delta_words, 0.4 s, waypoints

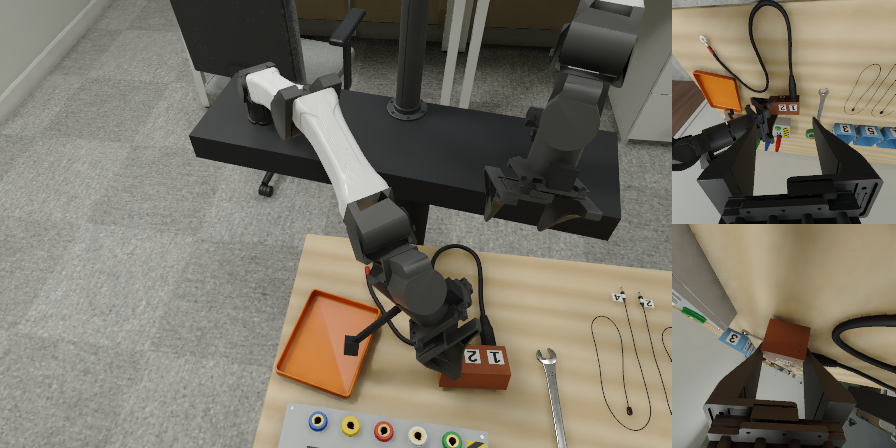R 144 718 323, 70 65 -30, 8 34 94, 53. L 232 552 459, -21 90 -37, 98 17 -13, 75. Camera 754, -3 77 64, 100 4 0

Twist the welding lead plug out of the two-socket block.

R left 22 up 34 away 43 tipaway 8 cw 2 close 14 L left 28 down 4 away 8
